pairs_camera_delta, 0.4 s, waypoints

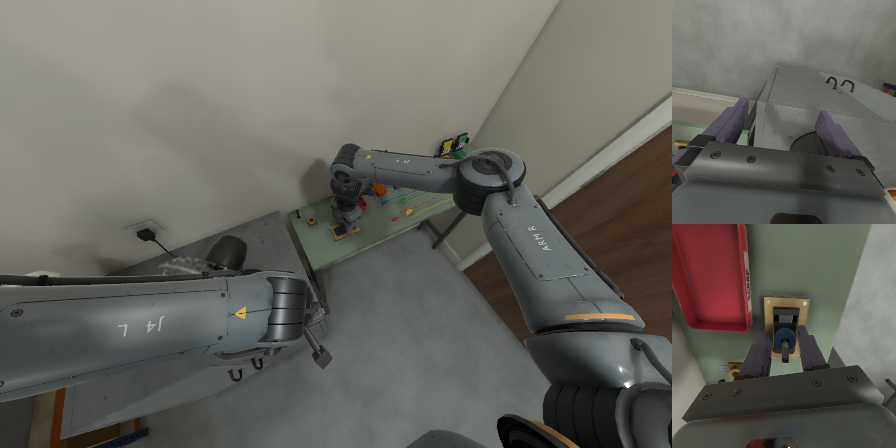R 31 2 789, 0 52 85, 64 66 -40, 39. L -75 238 534, 0 52 85, -90 38 -23, 94. Camera 716, 0 -52 -85

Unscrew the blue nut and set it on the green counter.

R: position x=+0 y=+0 z=+1 rotation rx=+0.0 ry=+2.9 rz=+4.7 grip=-39 | L: position x=+0 y=+0 z=+0
